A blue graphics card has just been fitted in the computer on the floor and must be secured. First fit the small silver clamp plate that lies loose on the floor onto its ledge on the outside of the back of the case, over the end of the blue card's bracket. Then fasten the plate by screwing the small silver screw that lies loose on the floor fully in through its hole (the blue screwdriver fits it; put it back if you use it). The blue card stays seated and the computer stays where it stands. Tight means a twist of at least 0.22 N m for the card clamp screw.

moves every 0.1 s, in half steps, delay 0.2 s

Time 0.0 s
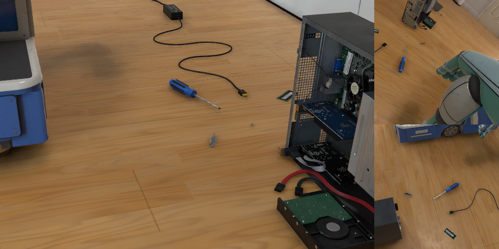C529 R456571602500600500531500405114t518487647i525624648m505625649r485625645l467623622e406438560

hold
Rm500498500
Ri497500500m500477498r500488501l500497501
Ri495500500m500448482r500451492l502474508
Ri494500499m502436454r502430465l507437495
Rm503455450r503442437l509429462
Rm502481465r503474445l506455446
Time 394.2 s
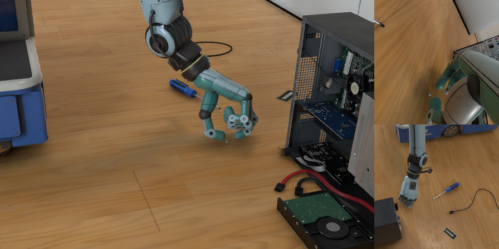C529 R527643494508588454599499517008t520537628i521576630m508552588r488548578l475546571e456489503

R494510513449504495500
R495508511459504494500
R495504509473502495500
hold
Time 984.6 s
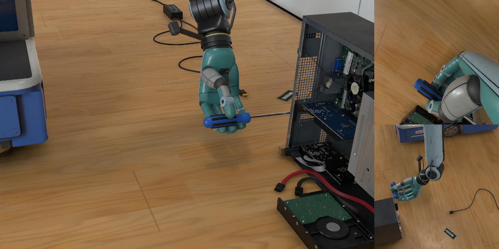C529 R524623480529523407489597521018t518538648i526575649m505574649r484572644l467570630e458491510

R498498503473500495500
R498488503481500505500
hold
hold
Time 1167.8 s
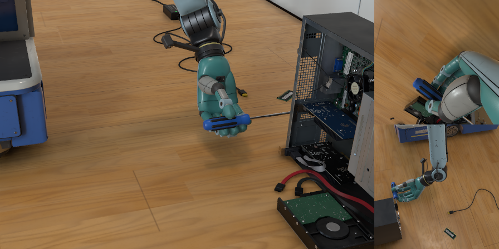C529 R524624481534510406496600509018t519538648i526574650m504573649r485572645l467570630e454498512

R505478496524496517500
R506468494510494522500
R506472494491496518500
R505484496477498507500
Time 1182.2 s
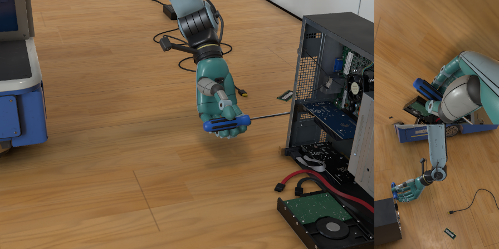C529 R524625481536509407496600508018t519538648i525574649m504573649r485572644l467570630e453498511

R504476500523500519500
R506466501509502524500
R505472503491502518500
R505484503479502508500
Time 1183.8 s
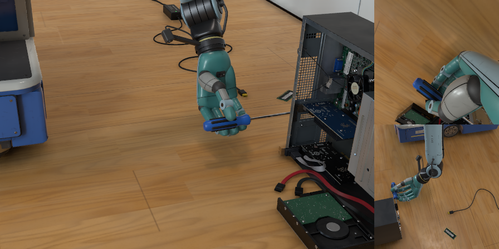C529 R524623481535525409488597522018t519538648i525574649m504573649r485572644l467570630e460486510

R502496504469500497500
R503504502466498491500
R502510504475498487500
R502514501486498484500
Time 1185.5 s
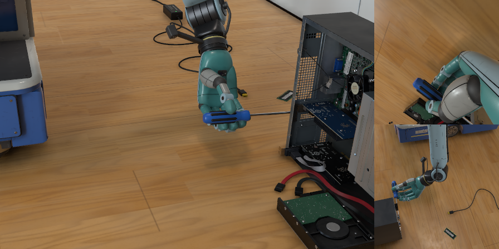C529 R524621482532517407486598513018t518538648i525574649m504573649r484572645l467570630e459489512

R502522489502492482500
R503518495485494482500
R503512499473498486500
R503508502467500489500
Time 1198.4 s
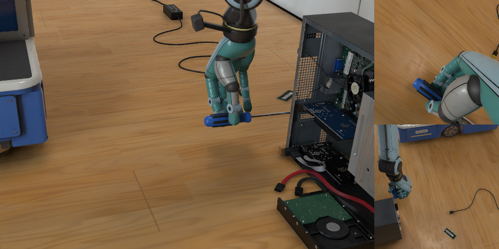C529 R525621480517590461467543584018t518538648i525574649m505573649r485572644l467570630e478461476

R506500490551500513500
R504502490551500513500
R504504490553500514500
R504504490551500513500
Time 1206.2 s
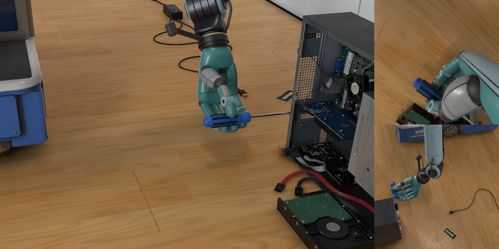C529 R524622481532523408486597520018t519538648i526574649m504574650r484573645l467570630e460488511

R505510491475490487500
R505514480489482484500
R505510480506482490500
R506502487522486499500
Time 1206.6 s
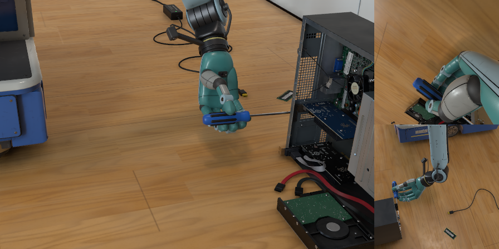C529 R524622481533508406491599505018t519538648i526574649m504574650r484572645l467570630e454499512

R504494493531492507500
R503488499533498511500
R501484510525510513500
R500482523512520515500
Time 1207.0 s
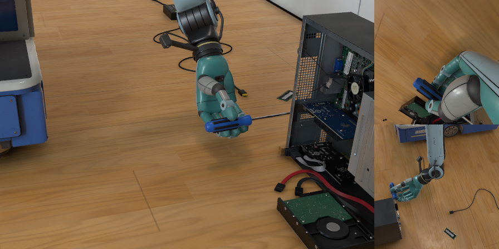C529 R525623479540516410491599514018t519538648i525574649m504574650r484573645l467570630e458489510

R500486523494518510500
R499494516479512504500
R501502510470506496500
R501508503466500491500
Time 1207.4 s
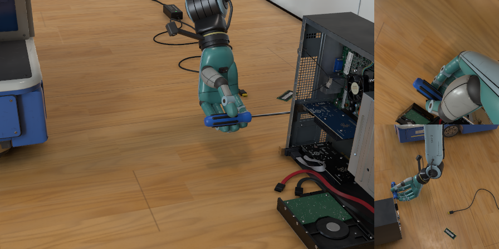C529 R525621482532523408486597520018t519538648i525574649m504574650r484573645l467570630e460488511

R501512491473490486500
R504516479489482484500
R504510479506482490500
R502504485522486499500e514442481
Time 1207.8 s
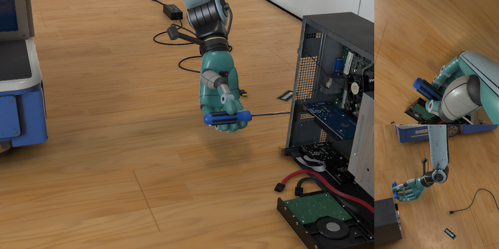C529 R525622481533507406491599505018t519538648i525574649m504574650r484573645l467570630e454499512

R501496494531492507500
R501490498533498511500
R500484512524510515500
R500480523512520515500
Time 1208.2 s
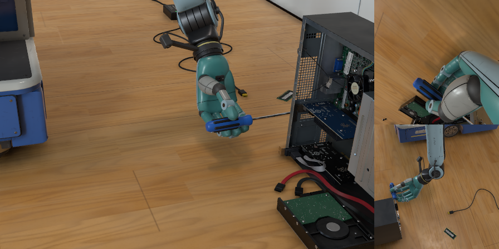C529 R525623479540516410492599514018t519538648i525574649m504574650r484573645l467570630e457489510

R500486523494520510500
R499494516480512502500
R499502509470506496500
R500506504468500492500
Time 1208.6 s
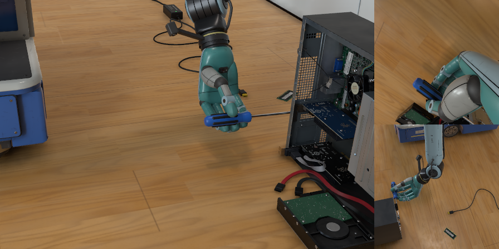C529 R525621482532523408487597520018t519538648i526574649m504574650r484573645l467570630e460488511

R501508498473496490500
R501510491485490491500
R501508491
hold
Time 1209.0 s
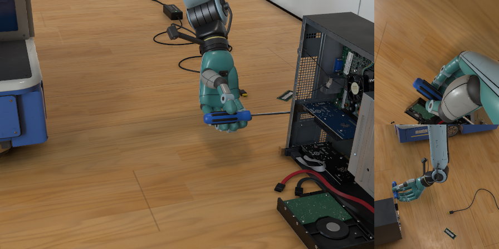C529 R525622482532508405490599505018t518538648i525574649m504574650r484573645l467570630e454499513

hold
hold
hold
R501496498514500504500
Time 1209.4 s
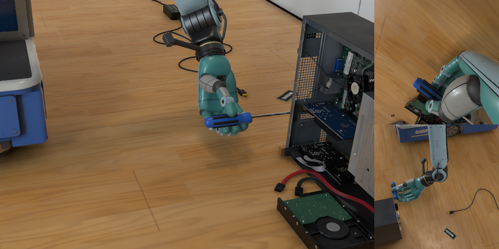C529 R525622481535505407493600503018t519538648i525574649m504574650r484573645l467570630e454499512

R501492498530500509500
R501488498542500512500
R501488498547500515500
R502488497549500516500t498519494m500494498r501497499
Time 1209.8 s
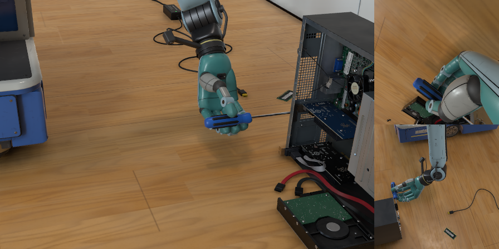C529 R525622481535516408489599514018t519538648i525574649m504574650r484573645l467570630e458491511

R502488497551502517500
R501486494551502517500
R501486494552502515500
R502488492552502515500
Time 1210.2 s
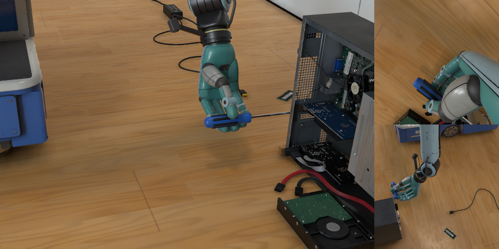C529 R525622481533542415481591538018t519538648i525574649m504573650r485572645l467570630e465475505

R502490492550502514500
R504490490549502516500
R504490490549502516500
R504490490547502515500
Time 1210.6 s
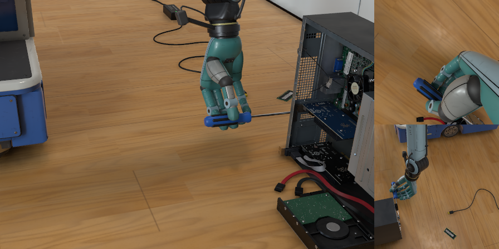C529 R525622481528565429475576560018t518538648i525574649m504573650r485572645l467570630e473464496

R505492489548502513500
R503494488548500513500
R503494488550500514500
R504496490550500514500
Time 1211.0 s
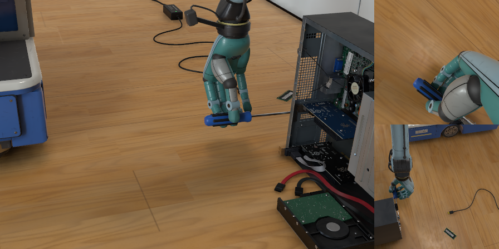C529 R525621480522582447470558576018t518538648i525574649m504573650r485572645l467570630e478459485

R505498491552500515500
R504500493553500514500
R504502490553500514500
R504502490553500514500
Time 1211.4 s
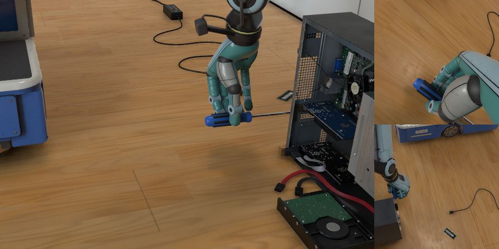C529 R525621479515594469466534588018t518538648i525574649m504573650r485572645l467570630e478462473

R504502490551500513500
R504502493551500513500
R504504493551500513500
R504504493550500514500
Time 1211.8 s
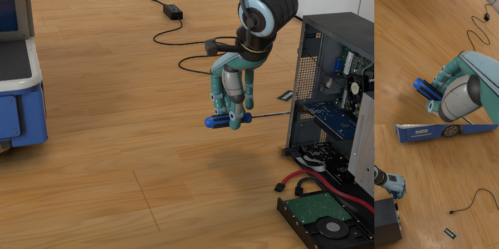C529 R525622479508600495464508593018t518538648i525574649m504573650r485572644l467570630e475472463

R505502491545500514500t498518494i500488496r500499500
R502500492540500511500
hold
R499498497517500503500
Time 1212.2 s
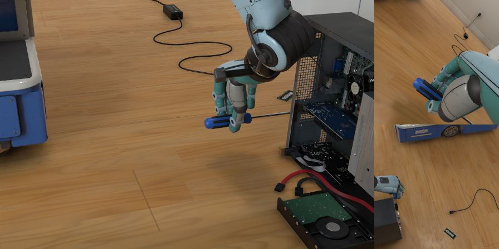C529 R525622479500598519465482592018t519538648i526574649m504573650r485572645l467570630e469490456

hold
R500500500
Rt498519494i499489496m501494497r500498499
R499500502500500500500
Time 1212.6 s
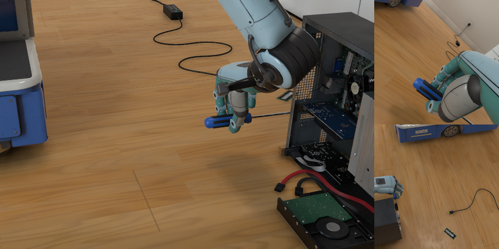C529 R525622479499597526465475590018t518538648i526574649m504573650r485572645l467570630e465498454

hold
hold
R500500500
R500500500498500499500
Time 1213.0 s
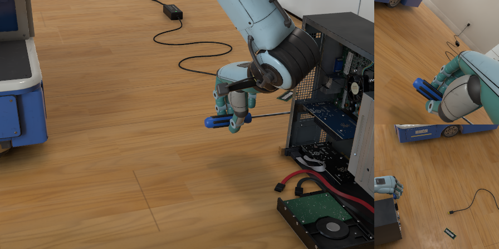C529 R525622479499597526465475590018t518538648i526574649m505573649r485572644l467570630e465497455

R500498500494500499500
R498494499488500497500e520450505
R497490498483500497500e526434507
R492490498483500497500e525430509
R490492496485500498500e522440506
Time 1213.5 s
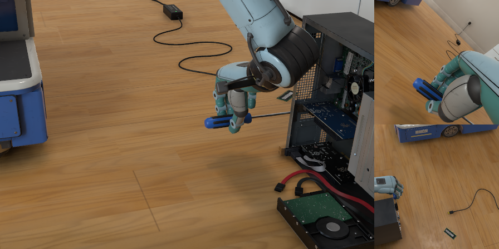C529 R525622479500597522465479591018t518538648i526574649m505573649r485572644l467570630e467492455

R489494498489498498500t499520494r500499500e517452506
R490496501489498498500e515458507
R493498503486500496500
R496498507475500491500
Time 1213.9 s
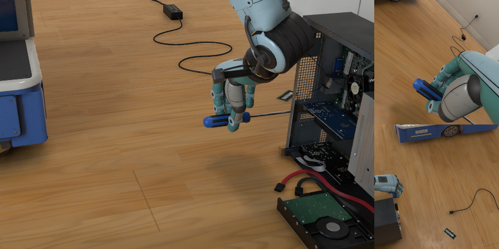C529 R524621478501599515465486593018t518538648i526574649m505573649r485573645l467570630e470484456

R495498509464500490500
R496498510456500487500
R495498511455500486500
R495498511453500485500
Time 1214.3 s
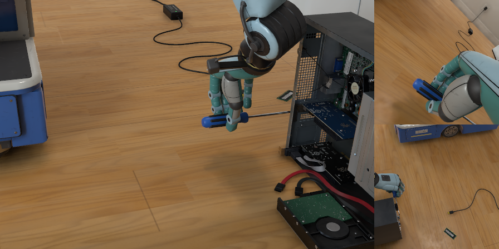C529 R523621479505600502465500594018t518538648i526574649m505573649r485573645l467570630e474473461

R495498511453498485500
R496498510450500486500
R496500510450500486500
R498500511450500486500
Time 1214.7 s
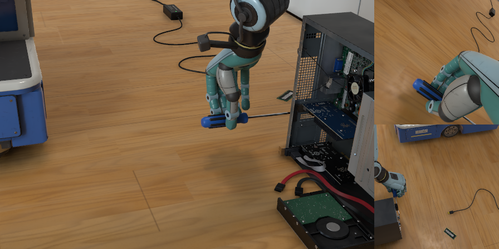C529 R523621479513597477465526590018t518538648i526574649m505573649r485573645l467570630e476463471

R495502511451500484500t501520493r500497499
R498502511453498485500
R497504512456498484500
R499506513456498484500e477518575
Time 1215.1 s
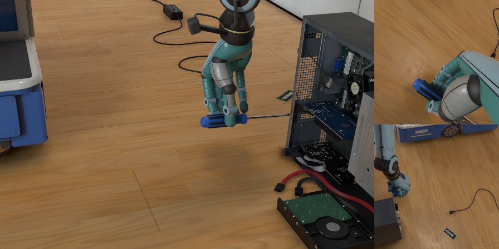C529 R523621479520586453469551580018t518538648i526574649m505573649r485573645l467570630e477458482

R500506512456500484500
R501506510453500485500
R500506507451500484500
R501506506449500483500
